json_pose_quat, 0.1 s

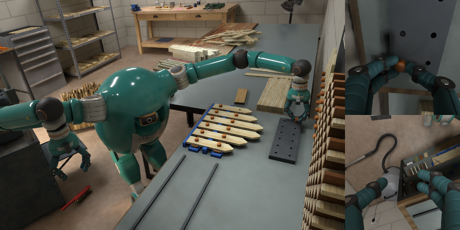R 333 -412 145, 0 0 -100, -4 100 0, 48, tips 0 -33 145, 12 32 147, -12 32 146. L 594 502 60, 5 2 -100, -91 -41 -6, 8, tips 0 12 145, 12 -14 146, -12 -12 146. Base. Camera 1058 -492 691, -71 49 -50, 61 79 -9
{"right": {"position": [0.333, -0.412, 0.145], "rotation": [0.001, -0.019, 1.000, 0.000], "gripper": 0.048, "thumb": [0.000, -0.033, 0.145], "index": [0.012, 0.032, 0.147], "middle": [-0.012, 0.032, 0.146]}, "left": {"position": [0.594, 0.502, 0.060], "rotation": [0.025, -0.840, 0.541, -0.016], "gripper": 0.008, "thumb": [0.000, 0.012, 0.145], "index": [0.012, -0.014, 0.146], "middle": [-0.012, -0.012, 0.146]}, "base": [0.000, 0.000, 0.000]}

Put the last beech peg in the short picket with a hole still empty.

{"right": {"index": [0.012, 0.031, 0.147]}, "left": {"position": [0.585, 0.499, 0.081], "gripper": 0.000, "thumb": [0.000, 0.004, 0.141], "index": [0.012, -0.007, 0.144], "middle": [-0.012, -0.006, 0.144]}}
